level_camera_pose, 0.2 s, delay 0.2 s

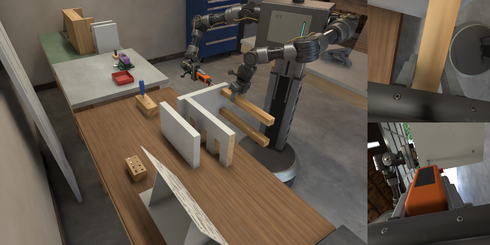R 123 769 1550, 51 0 -86, -1 100 0, 42. L 283 768 1286, -17 95 25, 85 1 52, 38. Base. Camera 937, -1 59 81, 100 1 0
R531692637551500414499600500042 L571692572483595525585501552038 B500500500

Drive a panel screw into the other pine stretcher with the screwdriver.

R533692635552500414500600500032 L569692575481594527585502552000
